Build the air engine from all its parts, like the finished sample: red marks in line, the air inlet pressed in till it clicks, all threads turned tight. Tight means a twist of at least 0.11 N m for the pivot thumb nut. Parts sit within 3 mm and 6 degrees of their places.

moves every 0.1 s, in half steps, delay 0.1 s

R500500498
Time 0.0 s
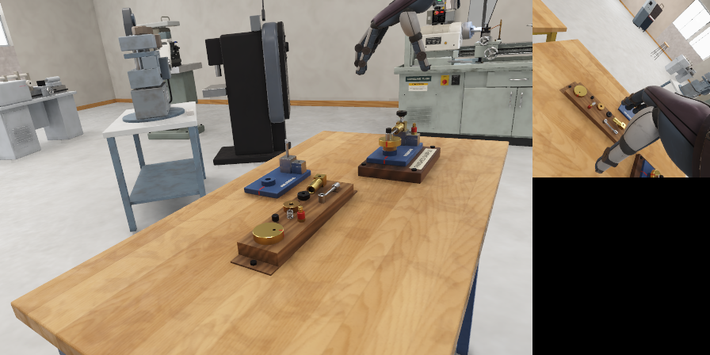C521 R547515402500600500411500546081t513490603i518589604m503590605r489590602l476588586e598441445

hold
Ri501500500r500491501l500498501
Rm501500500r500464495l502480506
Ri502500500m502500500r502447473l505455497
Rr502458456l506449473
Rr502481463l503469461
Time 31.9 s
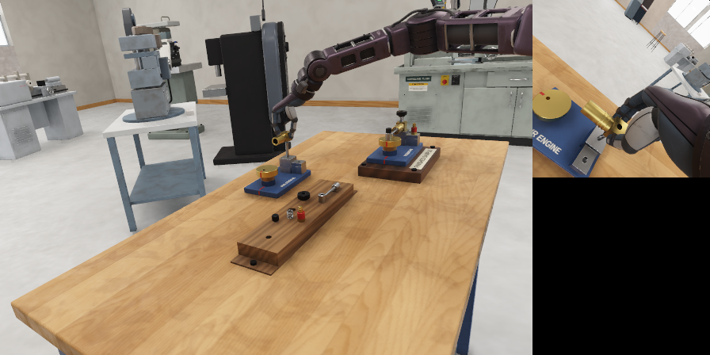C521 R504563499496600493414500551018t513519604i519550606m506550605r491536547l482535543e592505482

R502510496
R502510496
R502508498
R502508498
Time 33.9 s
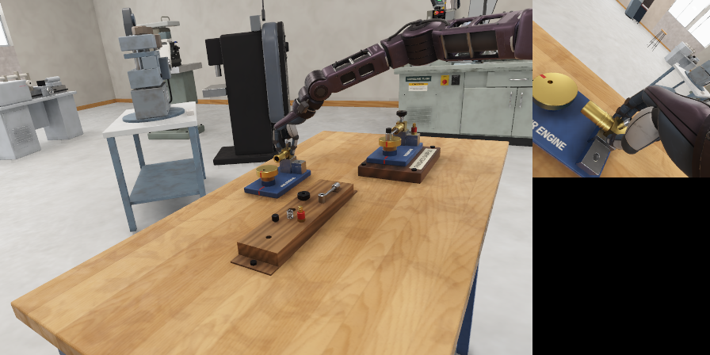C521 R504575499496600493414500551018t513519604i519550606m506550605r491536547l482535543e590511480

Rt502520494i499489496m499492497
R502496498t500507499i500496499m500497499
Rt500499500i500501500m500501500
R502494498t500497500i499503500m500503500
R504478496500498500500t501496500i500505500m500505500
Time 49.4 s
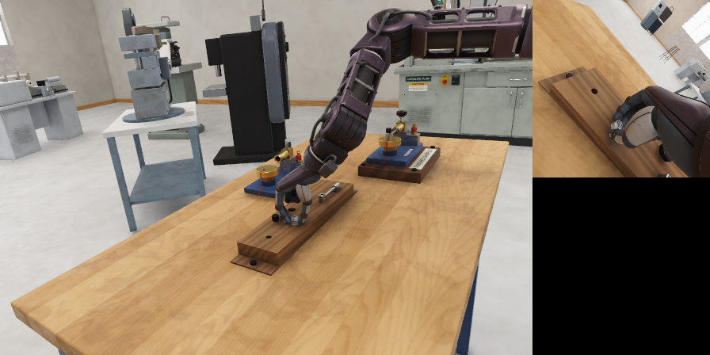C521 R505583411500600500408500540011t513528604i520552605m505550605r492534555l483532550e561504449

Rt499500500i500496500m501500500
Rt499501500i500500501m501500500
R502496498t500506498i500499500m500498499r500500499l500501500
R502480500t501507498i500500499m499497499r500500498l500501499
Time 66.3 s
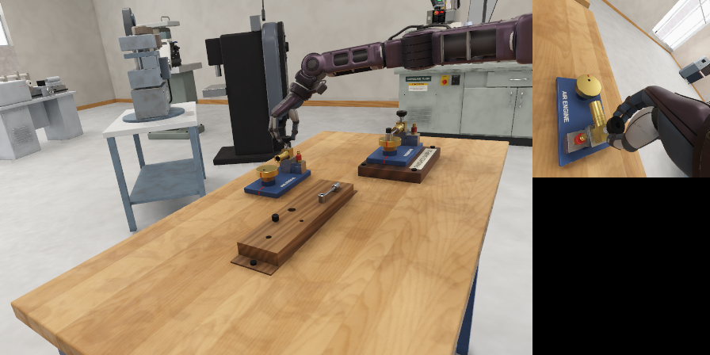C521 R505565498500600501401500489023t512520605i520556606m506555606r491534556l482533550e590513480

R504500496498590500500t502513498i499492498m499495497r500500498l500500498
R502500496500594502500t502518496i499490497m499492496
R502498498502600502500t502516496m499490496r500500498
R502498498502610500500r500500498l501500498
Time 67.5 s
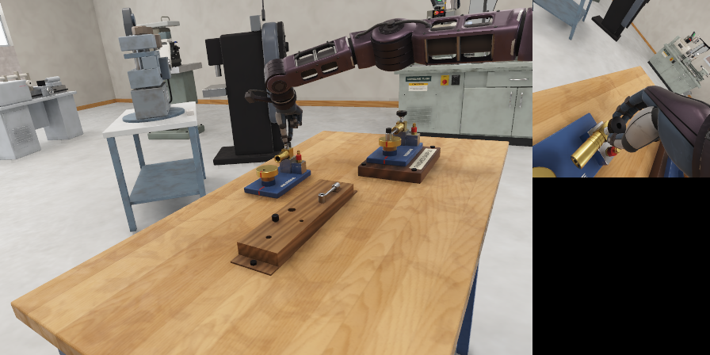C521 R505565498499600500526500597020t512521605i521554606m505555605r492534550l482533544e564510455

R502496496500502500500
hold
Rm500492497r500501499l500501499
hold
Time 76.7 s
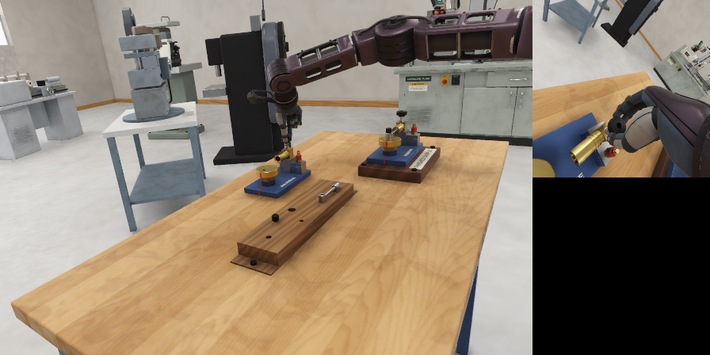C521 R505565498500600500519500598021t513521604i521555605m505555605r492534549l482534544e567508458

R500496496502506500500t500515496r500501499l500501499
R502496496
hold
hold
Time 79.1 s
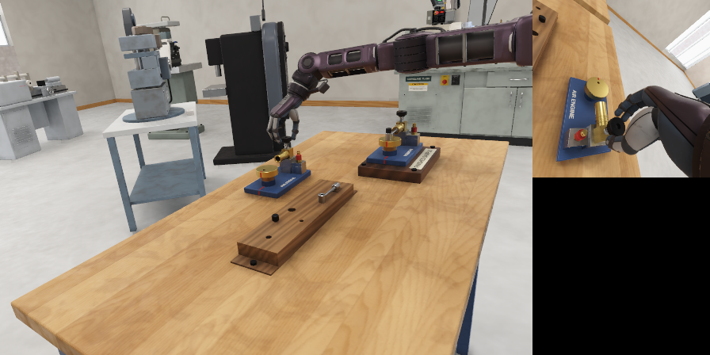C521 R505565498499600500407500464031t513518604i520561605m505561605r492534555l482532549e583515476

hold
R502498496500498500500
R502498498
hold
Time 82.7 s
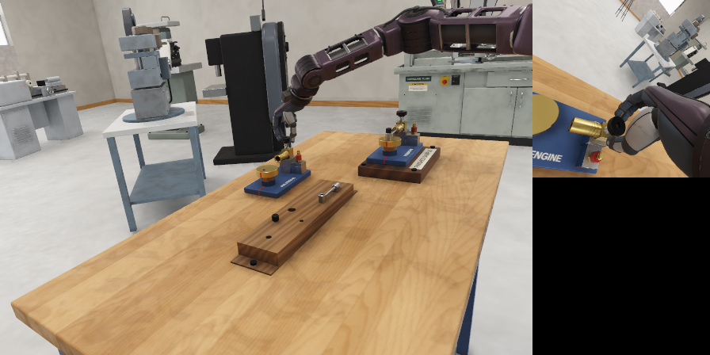C521 R505565498500600501431500572030t512517604i520560605m506561605r492534550l482534544e587504479

R500498500500410500500r500500502l500500501
R500498500500416500500l500500501
R500498500500416500500l500500501
R502498498500418500500r499500503l500499503
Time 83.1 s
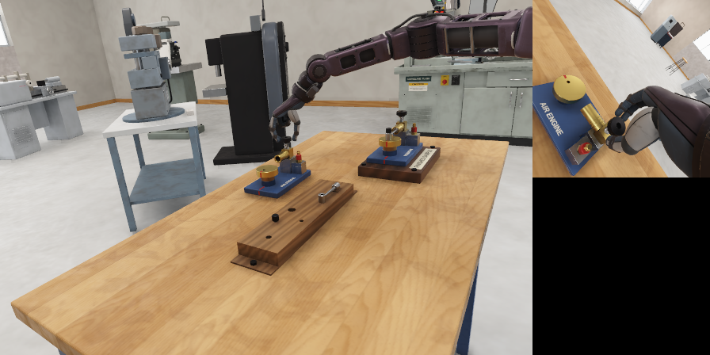C521 R505565498500600500401500516031t512517604i520561605m506561605r492534553l482533547e592508482

R502500498500426502500
R502500496500446502500l500500501
R502500494500470500500l501500500
R502498496502490500500
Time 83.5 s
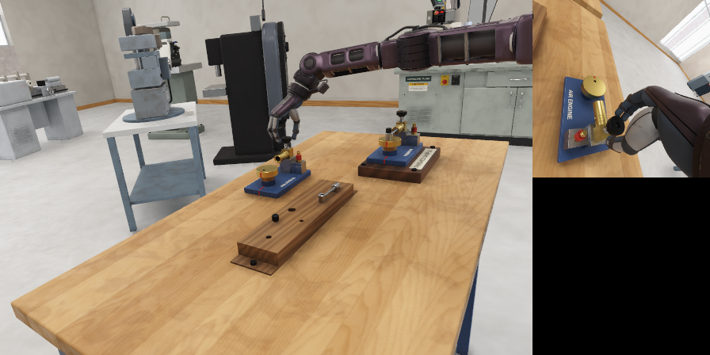C521 R505565498500600500405500467031t512517604i520561605m506561605r491534556l482533550e584515476

hold
hold
hold
R502498496
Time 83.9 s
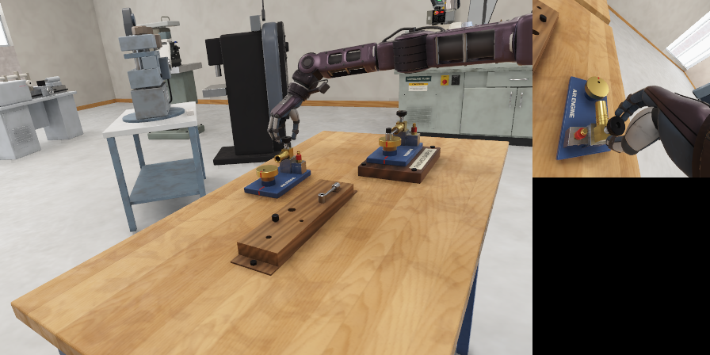C521 R505565498500600500407500463031t512517604i520561605m506561605r491534556l482533550e583515475

R502498496500502500500t500504500i500496500m500495500
R502498498500508500500
R502498498500528500500t500504500i500496500m500495500
R504496498500556500500t500499500i500496500m500494500
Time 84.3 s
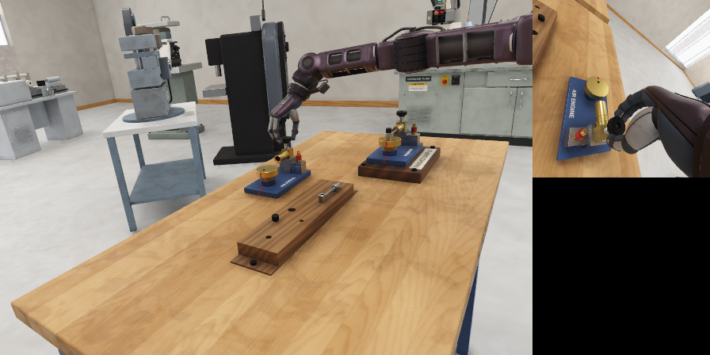C521 R505565498500600500406500465026t512520604i520558605m506558605r491534556l482533550e583515476

R504496496500576500500i500496500
R504498496500584502500t501502500i500499500m500498499
R504500496500588502500t501509498i499497499m499495497r500500498l500500499
R504498498500592502500t502514497i499495498m499493496l500500498
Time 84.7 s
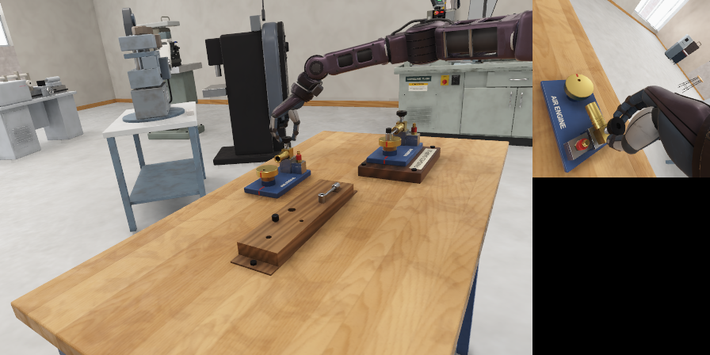C521 R505565498500600501401500511024t512519604i520556605m506556606r491534556l482533550e592510482

R502498498500600500500t501514497i499493498m499491497r500500497
R500498498500606500500t501512497m500491497l501500498
R502498498500614502500r500500498l501501498
R502498500500618502500r500500498
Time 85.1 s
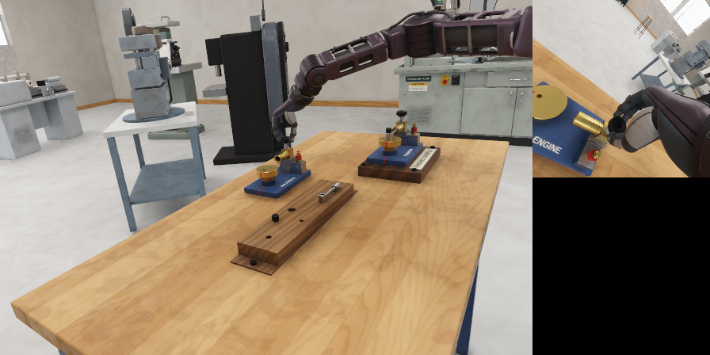C521 R505565498500600500430500571021t513522604i520556605m505556606r491533553l482533548e588506479

R502500498500618500500r500500498l500500498e404502420
R502498498500604500500t500510498i499495499m500494498r500500498l500500498e406504410
R504498498502580500500t500512497m500493498r500500498e422512412
R506500498500560498500t501513496i499495498m500493497r500501498l500501498
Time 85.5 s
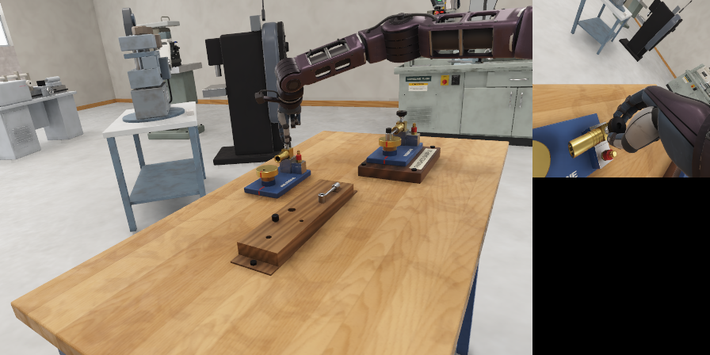C521 R505565498500600500501500600021t512521604i520555605m505555605r492533551l482533545e572507465

R502496498500536500500t501512497r500501498
Rt500513496
Rt500510498i499495499m499493498r500501499l500501499
Rt501508498i499497499m500494498r500501499
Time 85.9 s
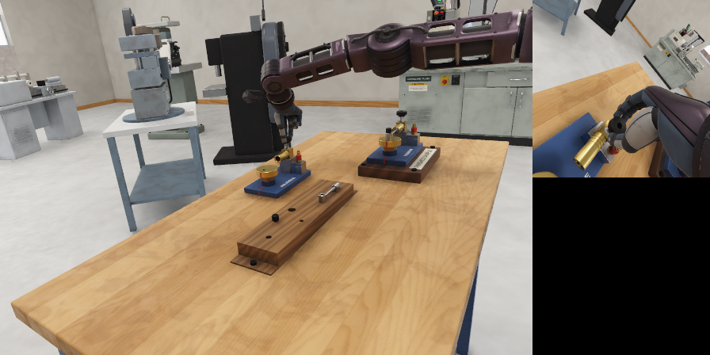C521 R505565498500600500530500595021t512522604i520555605m506556605r492534548l482534543e562512452

hold
R502496496502494500500t500505499i500498500m500497499
R502496496502484500500t500501500i500499500m499500500
R504498498500466500500t500498500i500502500m500502500r500499501e535448547
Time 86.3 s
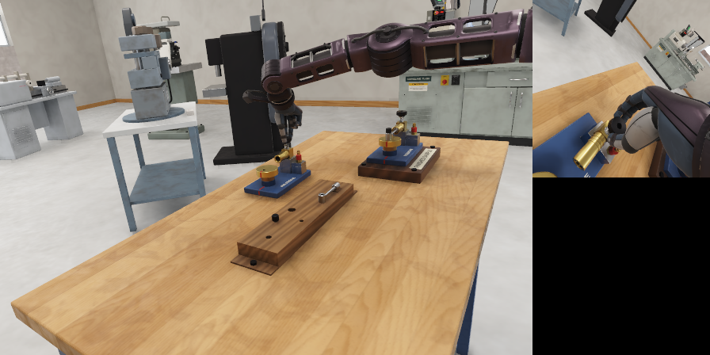C521 R505565498500600500529500596022t512521604i520556605m506556606r492535547l482535543e563511453

R504498500500438500500t500496500i500503500m500503500e554442569
R506500498500418500500i500503500e576462586
R504500496498404500500i500501500e588502592
R500496496498396500500t501500500i500501500m500503500r500500502l500500502
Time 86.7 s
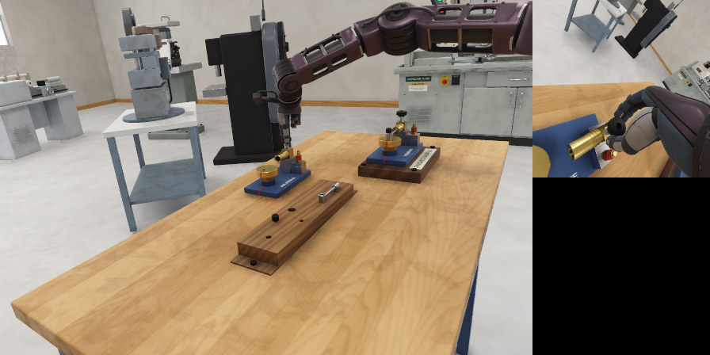C521 R505565498500600501490499600028t512518604i520559605m505559606r492534548l482535543e573501466

R500494498500392502500i500501500r500500503l500500503
R500496496500392502500r500499503l500499503
R502496498500398502500i500501500r500499503l501498504
R502498500500406500500i500501500l500499503
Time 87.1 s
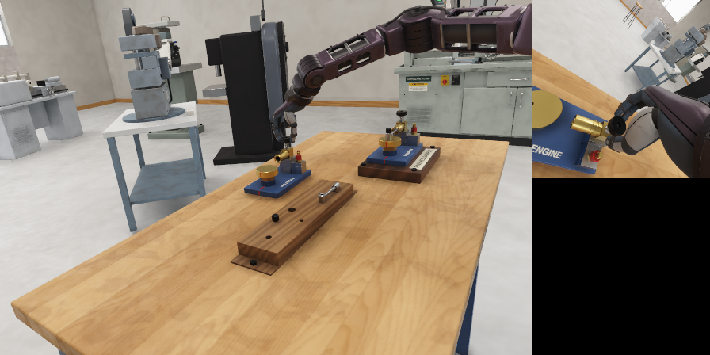C521 R505565498500600500425500567030t513517604i520560605m505561606r492534551l481535545e588504479

R502498500502412500500r500500502
R500498500500416500500l500500501
R500498500500418500500r500501502l501499502
R500498498500422502500e463546475
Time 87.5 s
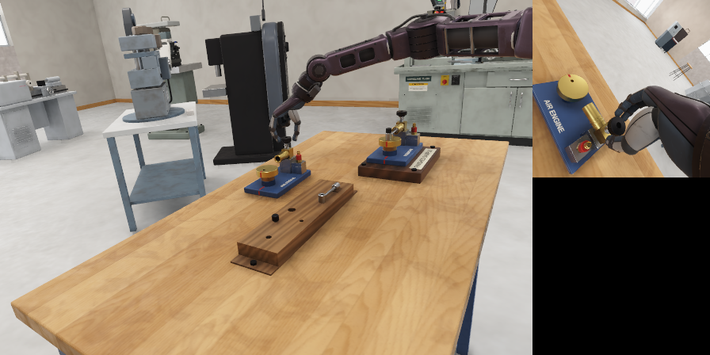C521 R505565498501600500401501510031t513518604i520561605m505562606r492533553l482533548e592509482

R500500496500432502500
R504502496500456500500r500500501
R502500494502480500500
R504498498
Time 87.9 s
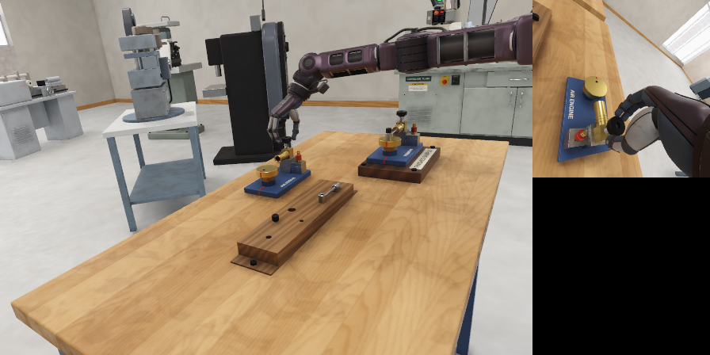C521 R505565498500600500406500465031t513518604i520561605m505562606r492534555l482533550e583516476

hold
hold
R500498498500506500500t500504500i500496500m500494499
R500498498500516500500
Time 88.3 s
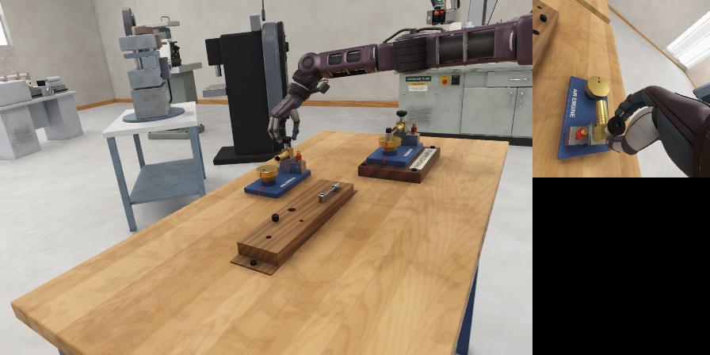C521 R505565498500600500407500463031t513518604i520561605m505562606r492534555l482532550e583516475

R502496498500542500500t500504500i500496500m500494499
R504496498500568500500t500499500i500496500m500495500
R504498496500580502500i500501500m500496500
R504498494500586502500t500503499i500499499m500499499e528470517
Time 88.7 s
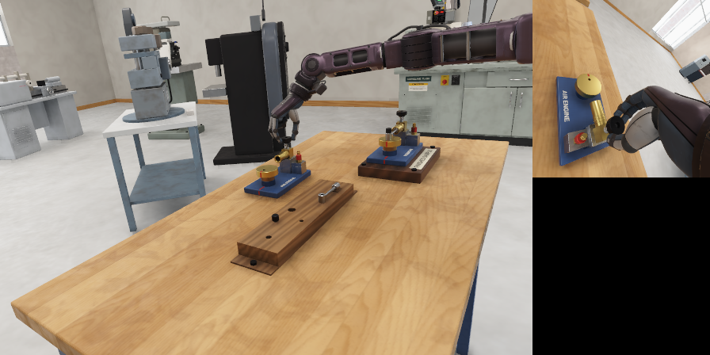C521 R505565498501600501401501490024t512520604i520557605m505556605r492534555l482532550e590514480

R504500494500590502500t501510498i499496499m500496498r500500498l500500498
R502498496500594502500t501515497i499493499m500493497
R502498498500600502500r500500497l501500498
R500498500500610500500i499493498m499491497l501500498
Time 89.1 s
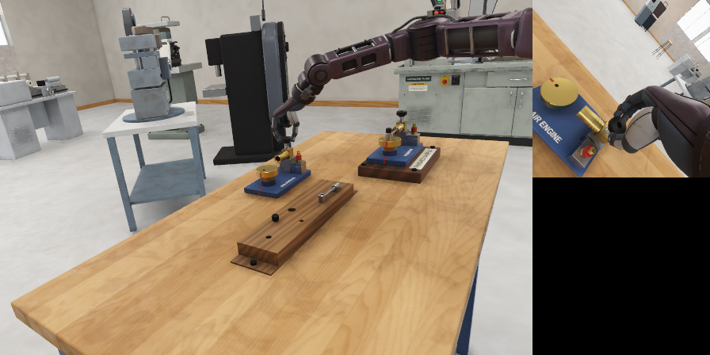C521 R505565498500600500413500549021t512522604i520556605m505557605r492534554l482533549e592509482

R500498500500616500500t502512497r500500498
R502500498500618500500r500500498l500500498
R504500498500614500500t502513496m500493497r500500498l500500498
R504500498500594500500
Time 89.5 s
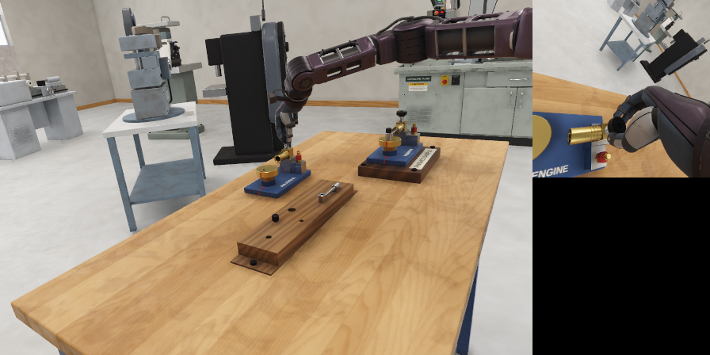C521 R505565498500600500474500596021t513522604i520555605m505555605r492534551l483533547e579509473

R506502498502570498500r500500498l500500498
R502496498502546500500
R500494498502524502500t499512497i499495499m500495498r500501498l500501499
Rt499510498m500496499l500501499
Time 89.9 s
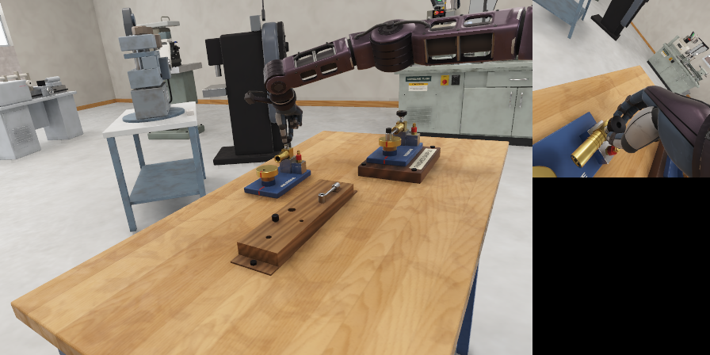C521 R505565498501600500527500596021t514522604i520556605m505555605r492533549l482533544e564510454

Rm500495498
Ri499496499r499501499l500501499
R502498498500498500500t501509498m500496499
R502498498500490500500t500503500i500499500m500498500r500501500
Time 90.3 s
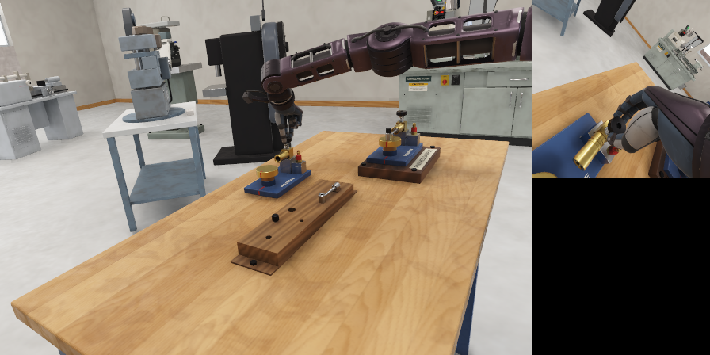C521 R505565498500600501530499595021t512522604i520556605m505555605r492535548l482534543e562511452

R502496498500476500500t500499500i500501500m500501500r501499501l500499501
R504498500500450500500t500497500i500503500m500503500e548444565
R504500498500426500500t500497500i500503500m500504500
R506502496498410498500e582478586
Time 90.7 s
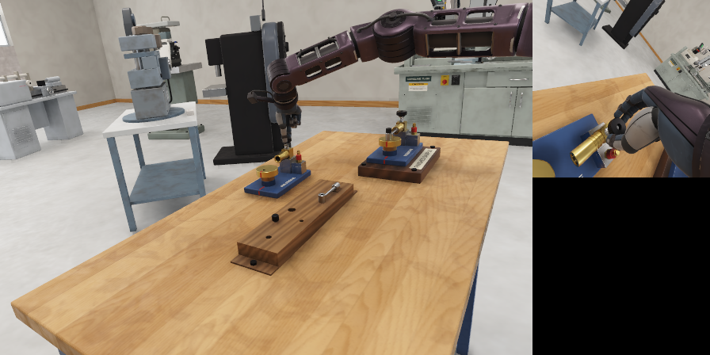C521 R505565498500600501506499600026t513519604i520558605m505558605r493534548l482533544e567505459

R502498494498398500500e590510588
R500494498500394502500i500501500m500501500r500500501l500500501
R500494498500390502500l500500502
R502496498500394500500i500501500r499501504l500500503
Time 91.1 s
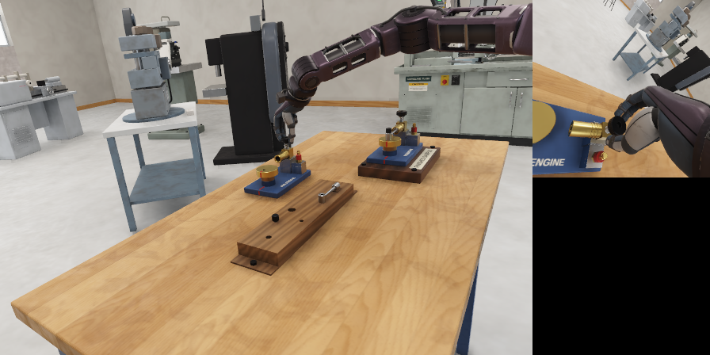C521 R505565498500600500440500580030t512518604i520560605m505560606r493534549l482533544e583503476

R502496500500402502500i500501500r499500504l501499502
R500498500500410502500l501499502
R500498500500414502500r500500502l501499502
R500498500502416500500r500500502
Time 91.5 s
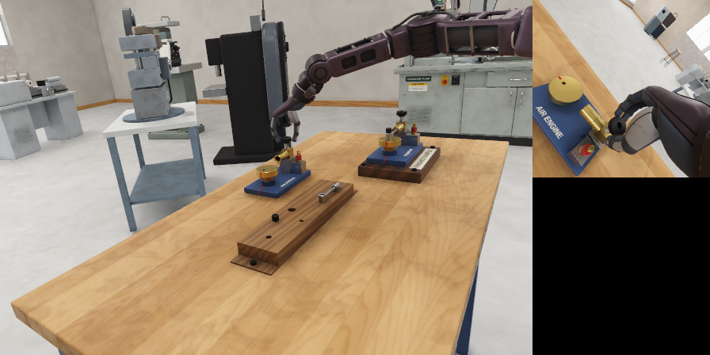C521 R505565498500600500403500525030t512518604i520561605m505560606r492534553l482532547e592507482

R502498500502418500500l500500501
R502498498500424500500r500500502
R502500496500442502500r500500501l500500501
R502500496500468502500l500501501
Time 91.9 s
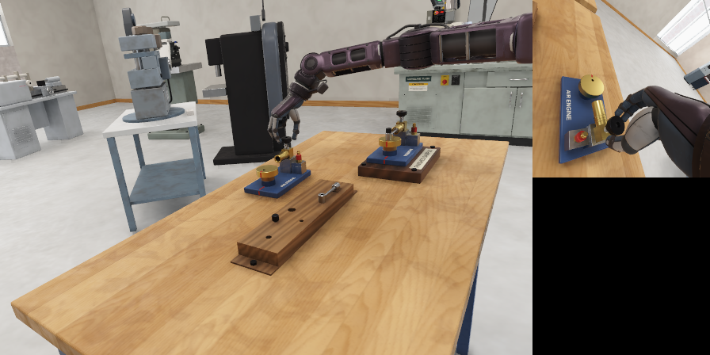C521 R505565498500600500404500472030t512517604i520561605m505561606r492534555l482532549e587513478

R502498496
hold
hold
R502498498502506500500t500505500i500496500m500495500
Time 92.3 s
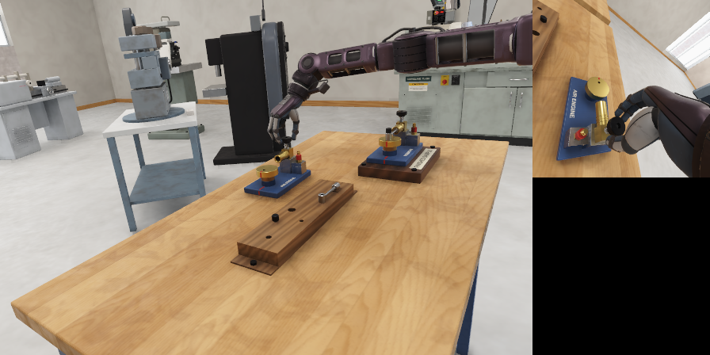C521 R505565498499600500407500463030t512517604i520561605m505561606r492534555l482533550e582515475

R502498498502516500500m500494500
R502498498500542500500t500505500i500496500m500494499
R504498498500568500500t500499500i500496500m500494500
R504498496500582500500t501503499i500499500m500498499
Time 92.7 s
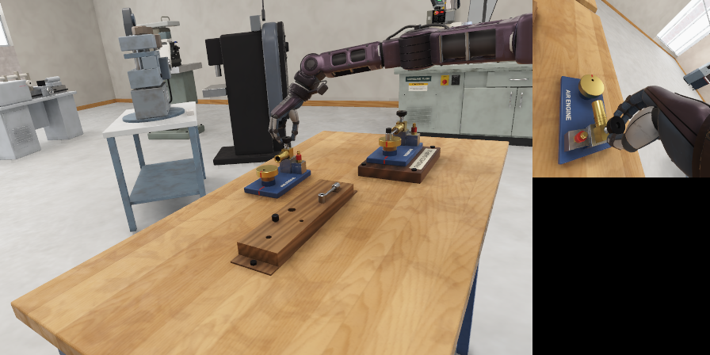C521 R505565498500600501402500482023t512520605i520557605m505555606r492534555l482533550e587514478

R502498496500586502500t502509498i499497499m500496498r500500499l500500499e528478515
R504498496498588502500t502515496i499494498m500493496r500500497l500500498
R502498496500596502500t502515496m500492497l501500498
R500496496500602500500i499493498m500491497l501500498
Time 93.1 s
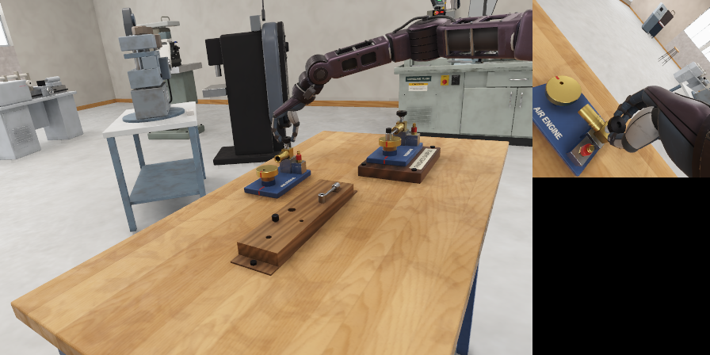C521 R505565498500600500409500542021t512523604i520557605m505556605r492534553l482533548e593509482

R500496496500610500500r500500498l501500498
R500496498500616500500r500500498l500500498
R500498498502618500500r500500498l500500498e416500432
R502500498502614498500
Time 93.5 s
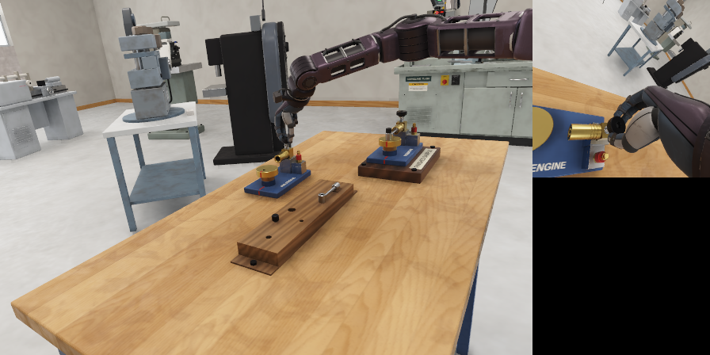C521 R505565498499600499464500593021t512522604i520556605m505555605r492534551l482533546e584508476

R502498498502594498500t503515496m500493497r500500498l500500498
R504502498500574498500
R502496498500548500500
R500494496502526502500i500495499r500501498l500501499
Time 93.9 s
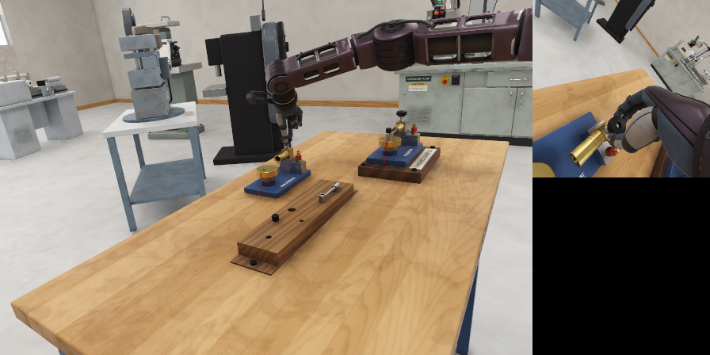C521 R505566498500600500523500597021t512521604i519556605m505554605r492534549l482533544e567510459

Rt502513497i500496499m500494498
Rt503514497i499495499
Rt504515496m499493497r499501499l500501500
R500496498500498500500t503512497i499496499m499494498
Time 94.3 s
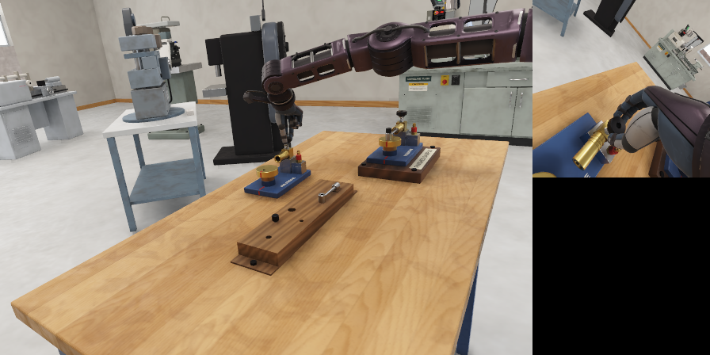C521 R505565498499600501530499595021t512521604i520556605m505555605r492535547l482534543e563511452

R500496498500490500500t501504499i500498499m500498499r500501500
R502496498500476500500t500499500i501501500m501501500r501499500l500499500
R502498500500452498500t500497500i501503500m501503500e543448557
R502498498498426498500t500497500i500504500m500504500
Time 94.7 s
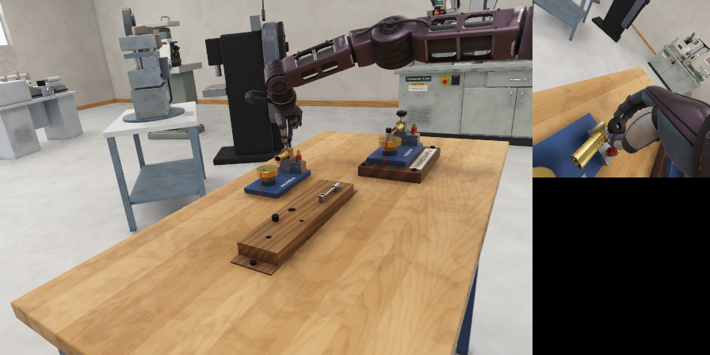C521 R505565498500600501519499598024t512520604i520557605m505556605r492535547l482534543e565508456

R504500496498410500500i500502500m500503500e584476588
R504498494498398500500t500499500e592508590
R502494498500392502500i500501500m500502500r500499502l500500502
R500494498500392502500r499500504
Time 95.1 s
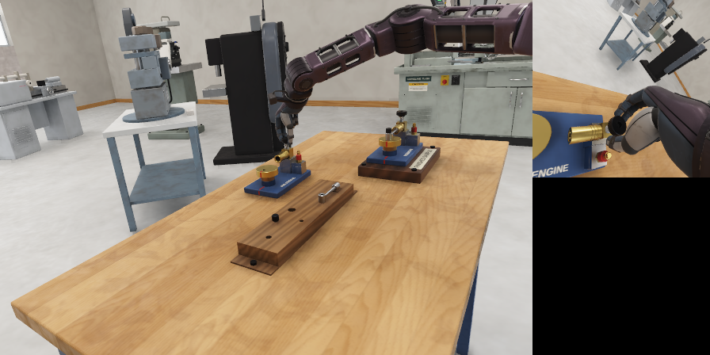C521 R505566498501600500456500590029t512517604i520559605m505560605r492534547l482534543e579502472

R500494496500394502500r499500504l501499505
R502496498500402500500t501500500r500500503
R502496500502408500500r500501503l500500502
R500496502500414502500r500501503l500500502
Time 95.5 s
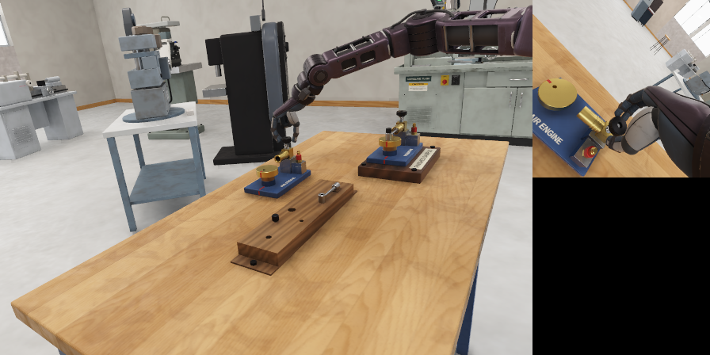C521 R505565498501600500408501538031t512517604i520560605m505561605r492534552l482533548e591505481

R500496500500418502500r500500502
R500498498500418502500
R502498498502424500500r500499501l500500501
R502500496500442500500
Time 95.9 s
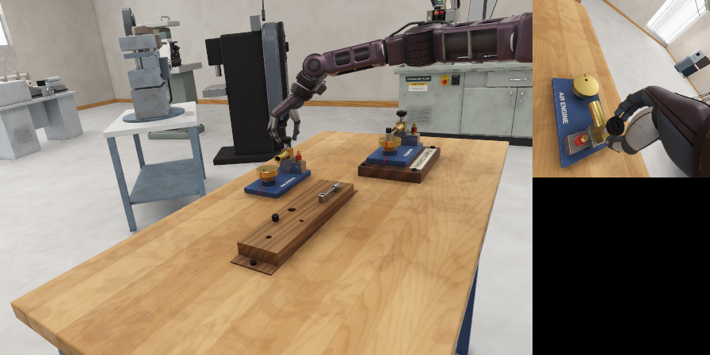C521 R505565498500600500402500482031t513517604i520561605m505561605r492534554l482533549e590512480

R502500494500470500500
hold
R504498498502498500500
hold
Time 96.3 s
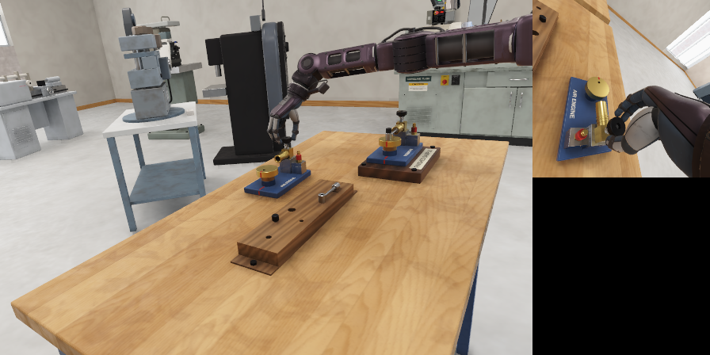C521 R505565498500600500407500463031t513517604i520561605m505561605r492533555l482533550e582515475

hold
R502498496500506500500t500505500i500496500m500495500
R502496498500516500500
R502496500500542500500i500496500m500495500
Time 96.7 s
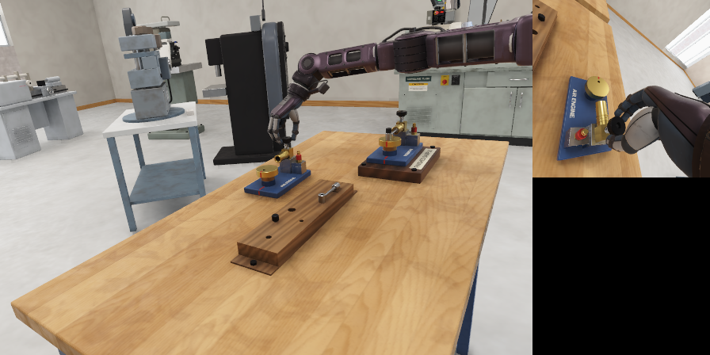C521 R505565498500600500406500466026t513519604i520559605m505559605r492533555l482533550e583515475

R502498498500568500500t500499500i500496500m500495500
R504498496500582502500i500501500m500495500
R504498494500586502500t501504499i499499500m500498499e530476517
R504498496500590502500t501511498i499497499m500496498r500501499l500500499
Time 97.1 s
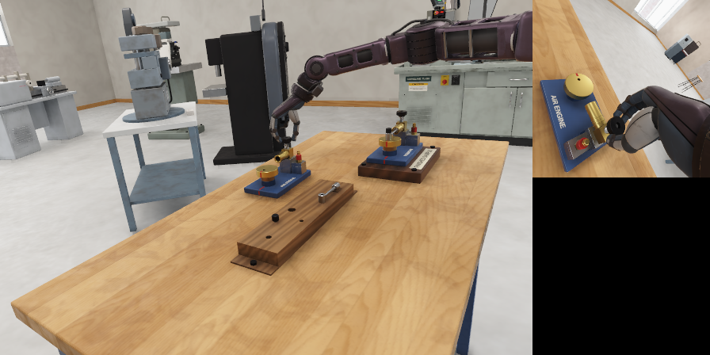C521 R505565498500600501401500511024t512519604i520557605m505556606r492533555l482533550e592511481

R502498498500596500500t501515496i499493498m500493496r500500497l501500498
R500498498500600502500t501514496m500491496
R500498498500608502500i499492498r500500498l501501498
R500496498500614502500r500500498l501500498
